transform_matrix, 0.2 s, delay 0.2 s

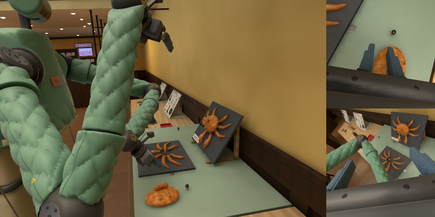R 586 -232 1520, 36 82 -45, 79 -52 -32, 110. L 581 -138 993, 65 20 -73, 27 -96 -2, 25. Camera 527 -973 1469, 9 97 -24, 99 -11 -6
right matrix: 0.500 0.788 0.358 0.586 0.239 -0.523 0.818 -0.232 0.832 -0.324 -0.450 1.520; gripper: 0.110
left matrix: 0.708 0.267 0.654 0.581 0.179 -0.963 0.200 -0.138 0.684 -0.024 -0.729 0.993; gripper: 0.025

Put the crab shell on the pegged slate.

right matrix: 0.500 0.788 0.358 0.586 0.240 -0.523 0.818 -0.232 0.832 -0.323 -0.451 1.520
left matrix: 0.710 0.236 0.664 0.552 0.166 -0.972 0.169 -0.176 0.685 -0.010 -0.729 0.999
